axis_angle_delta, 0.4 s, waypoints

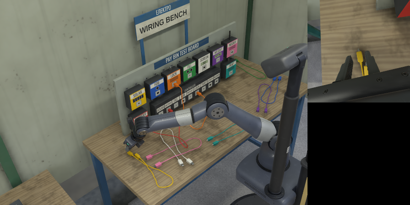R 534 535 57, 49 10 -87, 20 -98 0, 31. Base. Camera -602 1150 1242, 67 -46 -58, -62 -78 -8

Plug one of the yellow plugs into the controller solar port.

position: 0.0 0.0 -0.6; rotation: -0.11 0.07 -0.99 1.0; gripper: 3.7
base: 0.0 0.0 0.0
